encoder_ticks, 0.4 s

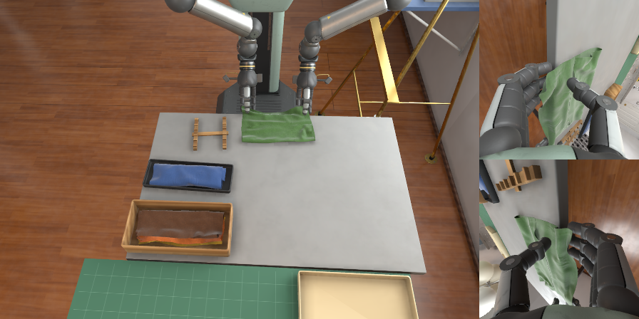R joints 107 8 -122 122 -71 -40 24, 526 -39 800, 67 3 -74, -74 0 -67, 25, tips 0 -21 144, 23 22 146, 0 21 146, -23 21 146. L joints 104 43 -122 132 -59 -50 -10, 532 184 801, 67 -2 -74, 74 -2 67, 23, tips 0 21 145, 23 -20 147, 0 -20 147, -23 -20 147. Torso joints 604. Base. Camera 1456 16 1870, -54 -6 -84, -5 100 -4
3269,2137,656,3435,1244,1592,2321,25,0,-21,144,23,22,146,0,21,146,-23,21,146,3227,2533,656,3547,1375,1484,1933,23,0,21,145,23,-20,147,0,-20,147,-23,-20,147,604,0,0,2048

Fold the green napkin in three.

3267,2147,654,3429,1260,1589,2293,23,0,-19,144,23,21,146,0,21,146,-23,21,146,3227,2540,657,3545,1386,1487,1919,24,0,22,145,23,-20,147,0,-19,147,-23,-20,147,604,0,0,2048
